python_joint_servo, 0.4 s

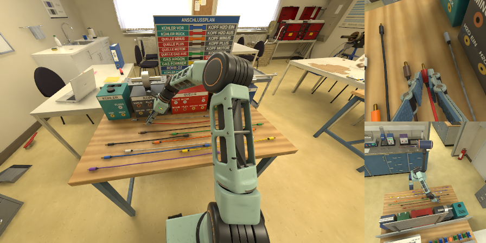R joints 10 40 28 86 21 51 -90, 589 240 54, 3 57 -82, 100 -3 1, 14. Torso joints 252. Base. Head -9 41. Camera 4 122 546, 74 -11 -66, -15 -99 0
arm.servo_j([0.179, 0.696, 0.485, 1.494, 0.369, 0.897, -1.577])
arm.gripper.move(0.014)
torso.move(0.252)
base.move(0.000, 0.000, 0.000)
head.move(-0.151, 0.720)

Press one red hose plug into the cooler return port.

arm.servo_j([0.093, 0.551, 0.440, 1.600, 0.425, 0.743, -1.297])
arm.gripper.move(0.000)
head.move(-0.148, 0.720)
